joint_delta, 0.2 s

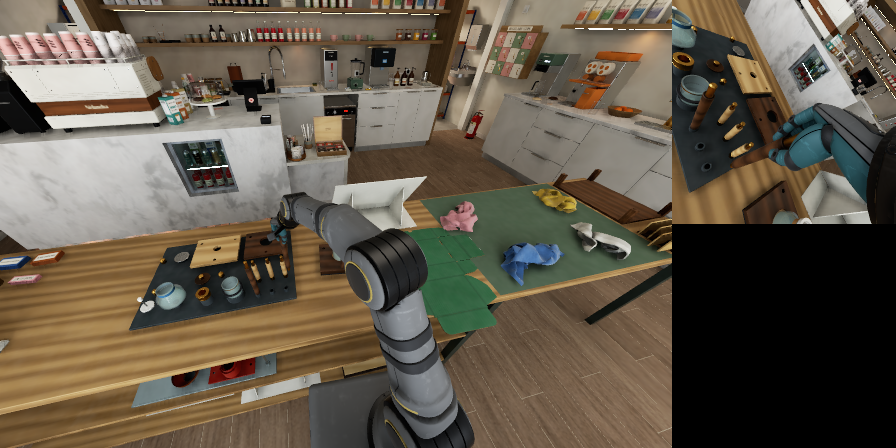R joints -21 27 3 86 7 31 -13, 556 242 1053, 0 0 -100, 86 52 0, 11, tips 13 28 104, 20 51 105, 5 52 105. Torso joints 590. Base. Head -9 41. Camera 23 147 1570, 74 -11 -66, -15 -99 0

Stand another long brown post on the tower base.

R559492490457519554474489t501510497i499494498m500495498 B500500500 E501500
